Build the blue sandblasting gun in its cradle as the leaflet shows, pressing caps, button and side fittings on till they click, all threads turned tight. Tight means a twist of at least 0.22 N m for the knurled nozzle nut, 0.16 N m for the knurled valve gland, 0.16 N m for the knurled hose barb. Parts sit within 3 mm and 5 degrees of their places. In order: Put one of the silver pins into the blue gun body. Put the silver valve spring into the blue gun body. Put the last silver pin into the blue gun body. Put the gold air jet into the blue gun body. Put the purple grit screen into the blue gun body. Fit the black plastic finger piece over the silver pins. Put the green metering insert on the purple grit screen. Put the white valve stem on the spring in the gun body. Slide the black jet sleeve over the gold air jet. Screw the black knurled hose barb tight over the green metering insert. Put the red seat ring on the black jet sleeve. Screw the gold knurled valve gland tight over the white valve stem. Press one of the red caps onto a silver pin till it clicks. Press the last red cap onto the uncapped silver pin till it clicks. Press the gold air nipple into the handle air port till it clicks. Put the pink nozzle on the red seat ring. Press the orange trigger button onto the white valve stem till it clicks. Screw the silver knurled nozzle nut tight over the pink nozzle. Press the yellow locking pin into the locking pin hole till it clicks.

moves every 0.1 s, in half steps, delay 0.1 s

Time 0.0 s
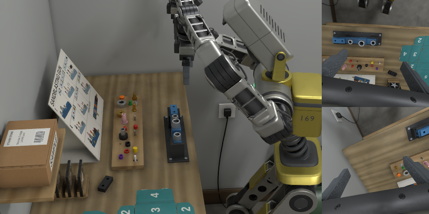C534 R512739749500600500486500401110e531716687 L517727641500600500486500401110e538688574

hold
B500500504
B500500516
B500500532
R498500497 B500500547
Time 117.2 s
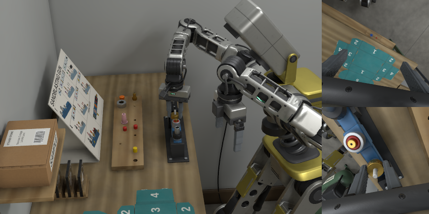C534 R506791673500600500407500538032e522734744 L541727551500600500532500405110e600705524

R501502502500622500500
R501502502500622500500e502494499
R501502502500622500500
R501502502502620499500
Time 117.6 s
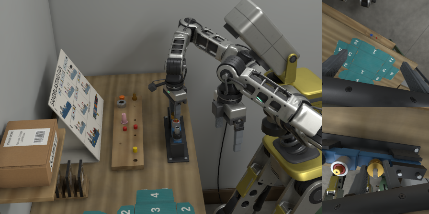C534 R506791673500600500481500598032e522733744 L541727551500600500532500405110e599705524

R501502502500620500500
R503502501500622500500e501492497
R501502502500622500500
R500502500499620498500
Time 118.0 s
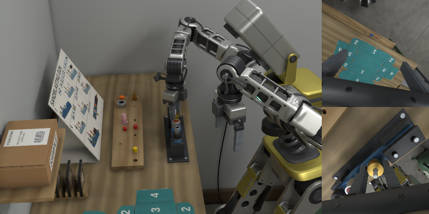C534 R506791673499600500564501577032e522732744 L541727551500600500532500405110e599705524

R500502500499620498500
R502502499500612500500e500494500
R500502500500572500500
R500502500500528500500
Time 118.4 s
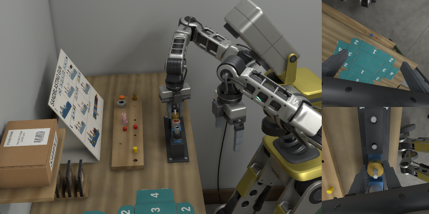C534 R506791674500600500599500515032e522731744 L541727551500600500532500405110e600705524

hold
hold
R500502500500500500510
R500502500500500500505
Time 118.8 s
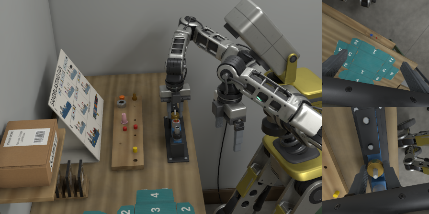C534 R506791674500600500599500512034e522731744 L541727551500600500532500405110e600705524

hold
hold
hold
hold
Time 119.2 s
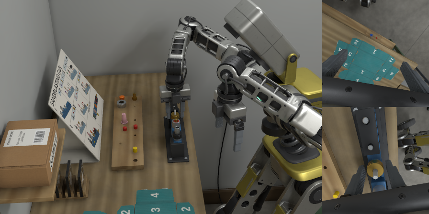C534 R506792674500600500599500512037e522731744 L541727551500600500532500405110e600705524

R500498500500492500500
R500492500500450500500
R500484500500406500500
R500482500500384500500e502496499
